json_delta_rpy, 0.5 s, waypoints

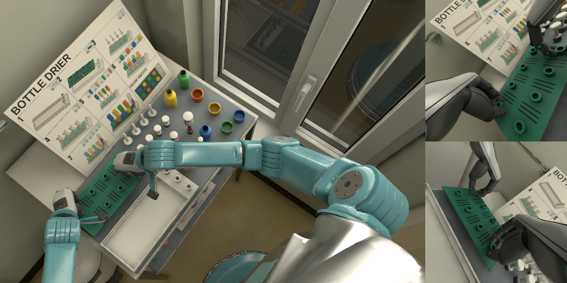R 551 -131 36, 0 0 -100, 96 27 0, 11, tips 15 33 124, 21 59 125, 4 58 125. L 621 30 35, 0 0 -100, -91 41 0, 10, tips 15 -34 125, 22 -60 126, 4 -59 125. Base. Camera 216 -3 1035, 18 -31 -93, -85 -53 1

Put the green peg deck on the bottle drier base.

{"right": {"position": {"x": -70.0, "y": 5.1, "z": 28.9}, "grip": 0.00, "thumb": {"thumb_x": 0.9, "thumb_y": 8.3, "thumb_z": -2.4}, "index": {"index_x": -0.4, "index_y": -5.0, "index_z": -2.1}, "middle": {"middle_x": 0.0, "middle_y": -3.0, "middle_z": -1.0}}, "left": {"position": {"x": -69.7, "y": 5.3, "z": 29.3}, "grip": 0.00, "thumb": {"thumb_x": 1.1, "thumb_y": -8.1, "thumb_z": -2.0}, "index": {"index_x": -0.9, "index_y": 6.8, "index_z": -2.0}, "middle": {"middle_x": 0.0, "middle_y": 3.0, "middle_z": -1.0}}}
